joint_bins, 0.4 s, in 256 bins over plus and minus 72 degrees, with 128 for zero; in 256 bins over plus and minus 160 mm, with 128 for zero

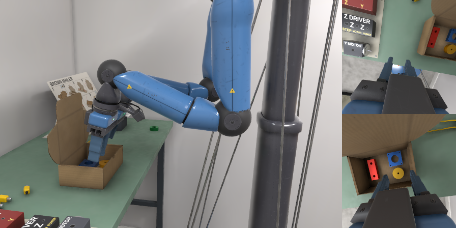R joints -31 -2 106 -11 -84 30, 458 -40 117, 38 1 -93, 0 -100 -1, 59. L joints 2 -13 127 0 -102 0, 388 225 161, 21 1 -98, 2 -100 0, 35. Torso joints 824. Base. Camera 73 984 478, 14 -96 -24, -99 -15 3

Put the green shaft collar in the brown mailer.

151 119 142 131 120 131 185 128 128 128 128 128 128 94 128 128 128 128
